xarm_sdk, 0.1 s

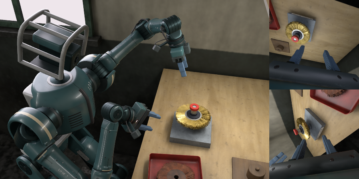R 411 59 997, 47 65 -60, -35 -48 -80, 50. L 444 301 1112, 31 8 -95, -25 97 0, 60. Base. Camera 737 -723 1800, -37 71 -60, 89 45 -2
right.set_servo_cartesian([410.9, 59.1, 996.9, -126.7, 0.0, -36.1])
right.set_gripper_position(386)
left.set_servo_cartesian([444.2, 300.8, 1111.7, -179.8, 18.5, -165.3])
left.set_gripper_position(460)
base.move(0.0, 0.0, 0.0)

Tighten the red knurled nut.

finish()
